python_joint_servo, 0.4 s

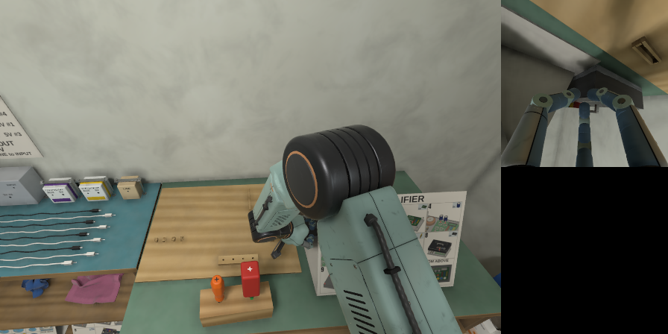R joints -21 44 110 -81 49 82, 513 11 80, 37 -63 -69, 93 27 25, 15, tips 0 -16 147, 12 7 147, -14 8 147. Torso joints 301. Base. Camera 55 209 762, 75 -1 -66, -2 -100 0
arm.servo_j([-0.362, 0.770, 1.913, -1.420, 0.849, 1.439])
arm.gripper.move(0.015)
arm.move_thumb(0.000, -0.016, 0.147)
arm.move_index(0.012, 0.007, 0.147)
arm.move_middle(-0.014, 0.008, 0.147)
torso.move(0.301)
base.move(0.000, 0.000, 0.000)

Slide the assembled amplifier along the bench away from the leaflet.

arm.gripper.move(0.000)
arm.move_thumb(0.000, -0.008, 0.147)
arm.move_index(0.004, 0.002, 0.147)
arm.move_middle(-0.007, 0.004, 0.147)
